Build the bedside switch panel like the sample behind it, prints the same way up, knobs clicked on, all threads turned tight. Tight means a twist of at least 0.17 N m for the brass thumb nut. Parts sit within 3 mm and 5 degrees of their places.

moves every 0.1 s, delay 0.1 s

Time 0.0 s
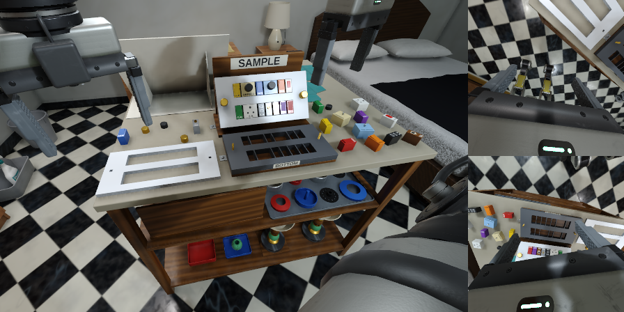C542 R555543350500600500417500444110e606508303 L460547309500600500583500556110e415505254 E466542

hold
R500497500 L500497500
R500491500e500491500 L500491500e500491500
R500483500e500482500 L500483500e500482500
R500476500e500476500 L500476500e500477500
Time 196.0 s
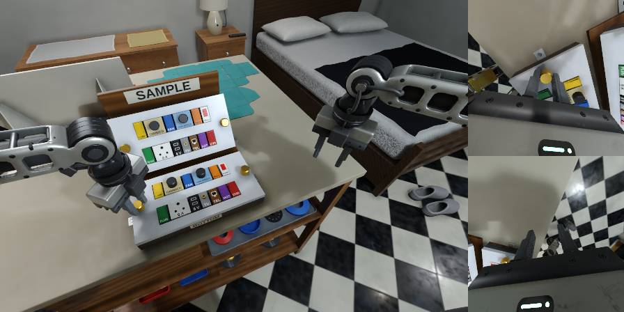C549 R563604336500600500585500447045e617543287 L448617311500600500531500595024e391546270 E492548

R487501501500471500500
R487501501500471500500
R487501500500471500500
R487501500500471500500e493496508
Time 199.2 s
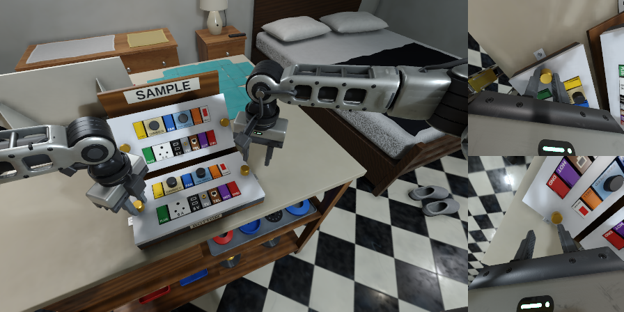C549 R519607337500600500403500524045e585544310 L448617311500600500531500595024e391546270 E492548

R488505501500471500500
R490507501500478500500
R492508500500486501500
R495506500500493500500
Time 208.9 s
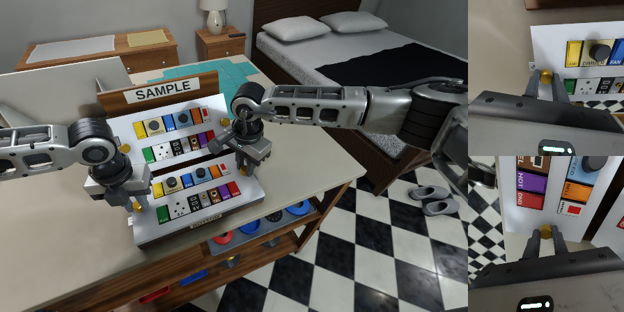C549 R513617337500600500435500576024e579551310 L448618311500600499600500502024e391544271 E492548

R499501499500553500500 L501500502500554499500
R499501499500553501500 L501500501500553499500e502495503
R499500500500553501500 L501500501501553499500
R499500500500553500500 L501500501501554499500
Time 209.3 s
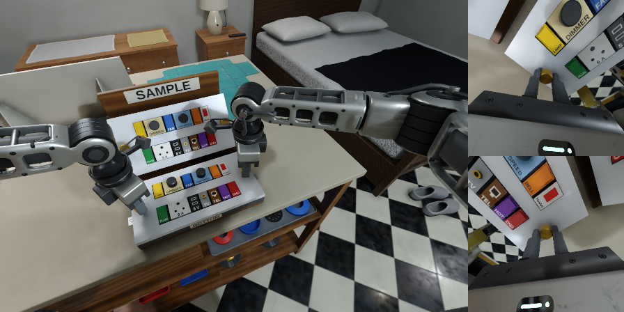C549 R513618337500600500506500600024e579553310 L448618311499600500573500431024e391542272 E492548

R499500500500554500500 L501500501500554499500e501495502
R499500500500553500500 L502500501500553499500
R499500500500553500500 L502500501500553499500
R499500500501553500500 L502500501500554499500e502495503
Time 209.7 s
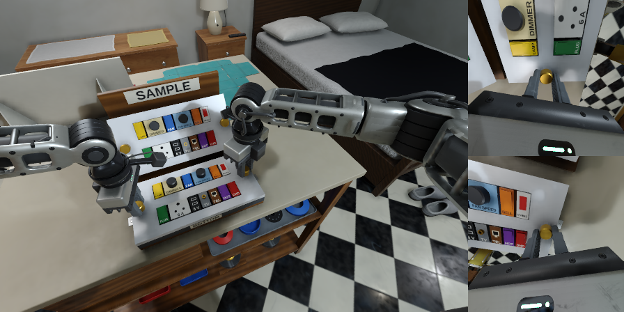C549 R513618337500600500574500567024e579556309 L448618311499600500504500400024e391541272 E492548

R499500500501553500500e500504499 L502500501500554499500
R499500500500553500500 L502500500500553499500
R499500500500553500500 L502500500500553499500
R499500500500553500500 L502500500500554499500e501494502
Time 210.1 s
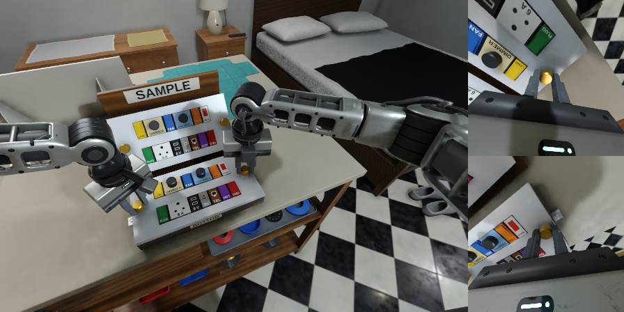C549 R513617337500600500600500496024e579558308 L448618311500600500433500426024e392539273 E492548

R499500500500553500500 L501500500500554499500
R499500500500553500500 L501500500500553500500
R500500500500553500500 L501500500500553500500
R500500500500553500500 L501500500500554499500
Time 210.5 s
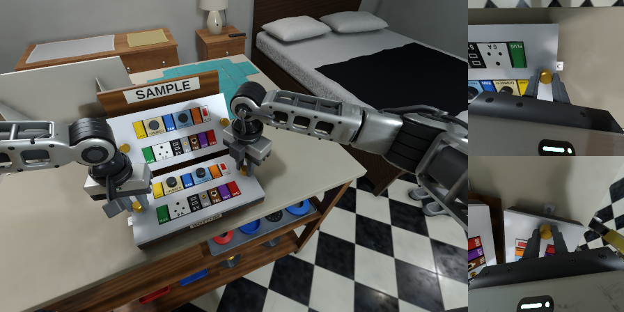C549 R513617337500600500569500427024e578561307 L448618311500600500400500495024e392537274 E492548

R500500500500553500500 L501500500500554500500e501493502
R500500500500550500500 L501500500500550500500
R500500500500532500500 L501500500500532499500
hold
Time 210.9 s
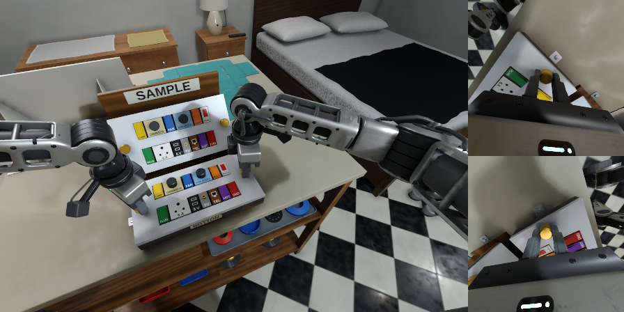C549 R513618337500600500503500400024e578565305 L448619311500600500422500563024e393535274 E492548

hold
hold
R500500499500478500510 L500500500500478500510
R500500499500456500509 L500500500500456500509
